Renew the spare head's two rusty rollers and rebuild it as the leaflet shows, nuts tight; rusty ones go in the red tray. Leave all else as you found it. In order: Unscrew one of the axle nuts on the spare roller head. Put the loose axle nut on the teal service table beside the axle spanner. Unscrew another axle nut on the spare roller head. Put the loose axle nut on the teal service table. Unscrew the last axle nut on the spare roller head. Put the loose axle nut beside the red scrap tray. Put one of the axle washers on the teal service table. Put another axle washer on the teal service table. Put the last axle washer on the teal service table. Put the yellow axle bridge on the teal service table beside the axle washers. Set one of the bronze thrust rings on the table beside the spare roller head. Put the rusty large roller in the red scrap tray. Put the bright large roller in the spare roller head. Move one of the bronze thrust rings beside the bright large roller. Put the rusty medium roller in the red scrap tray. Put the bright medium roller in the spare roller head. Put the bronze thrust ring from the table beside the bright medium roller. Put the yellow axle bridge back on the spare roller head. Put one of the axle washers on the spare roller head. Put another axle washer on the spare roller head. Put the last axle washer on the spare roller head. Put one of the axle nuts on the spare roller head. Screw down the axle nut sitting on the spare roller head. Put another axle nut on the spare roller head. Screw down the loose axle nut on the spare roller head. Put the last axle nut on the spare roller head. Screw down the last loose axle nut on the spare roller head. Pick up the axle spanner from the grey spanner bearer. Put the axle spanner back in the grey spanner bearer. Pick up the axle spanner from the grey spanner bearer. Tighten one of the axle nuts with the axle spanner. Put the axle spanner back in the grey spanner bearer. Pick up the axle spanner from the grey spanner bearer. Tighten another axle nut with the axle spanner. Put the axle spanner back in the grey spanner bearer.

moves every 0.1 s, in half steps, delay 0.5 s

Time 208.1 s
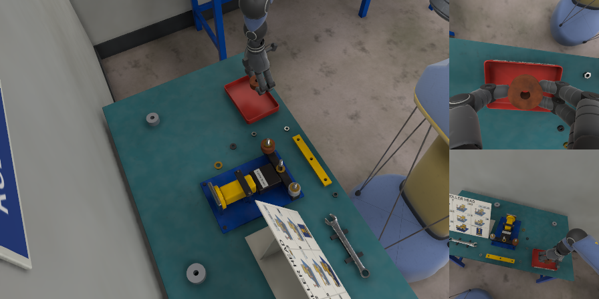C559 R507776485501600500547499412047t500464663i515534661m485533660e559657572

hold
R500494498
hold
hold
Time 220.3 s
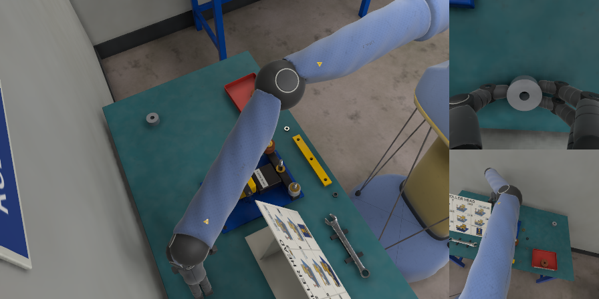C559 R453794316500600500540500408046t500464661i515532660m485533660e520673397

R508398514
R511392520500496500500
R513398531500490498500
R517414554502480498500
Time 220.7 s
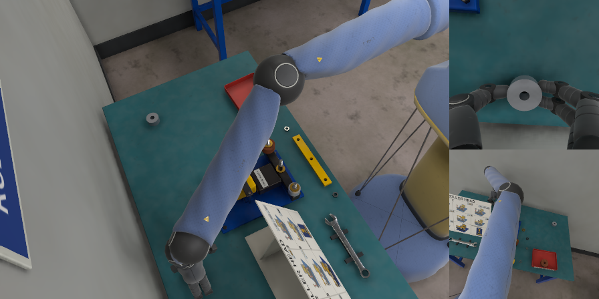C559 R453788316500600500540500409046t500464661i515532660m485533660e519666400

R523434575502470498500e484438578
R528458592500462498500e481446596
R531478601500458498500e482460602
R532492605501456496500e484472601
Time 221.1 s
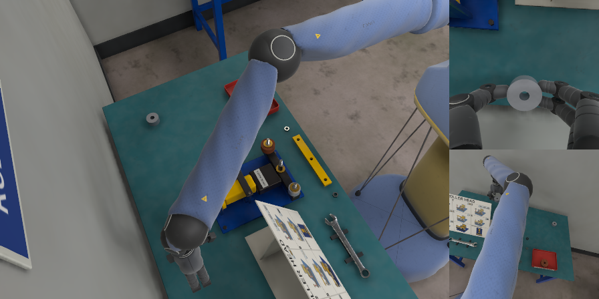C559 R454767320499600499542500409046t500464661i515532660m485533660e516651410

R535496602501454496500e489476598
R543496599502452498500e496474595
R555496593502450498500e500472591
R564496588500450498500e504472590
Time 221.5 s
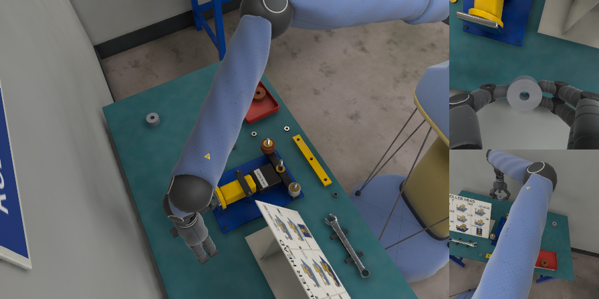C559 R459755337499600500563500422046t500464661i515532660m485533660e512637433

R573494580500452498500e508476583
R581494571502452498500e510480573
R589496562502454498500e511478563
R594496553500454498500e512480557
